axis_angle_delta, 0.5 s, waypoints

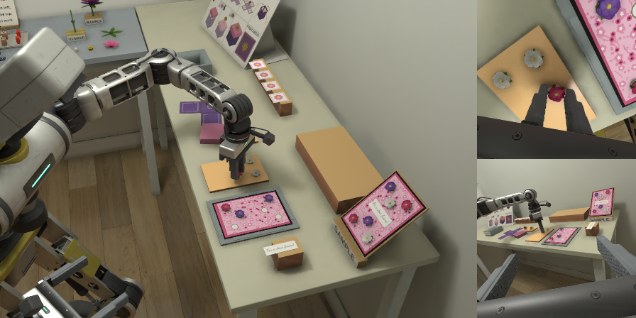R 333 -200 180, 48 87 -7, 87 -49 -2, 110. L 479 305 35, 0 0 -100, -29 -96 0, 24. Base. Camera 692 -668 929, -16 74 -65, 98 21 0

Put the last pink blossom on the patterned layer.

right position: 0.0 0.0 0.0
left position: 9.3 -8.3 1.1; rotation: 0.01 0.10 -0.99 1.8; gripper: 2.2
base: 0.0 0.0 0.0
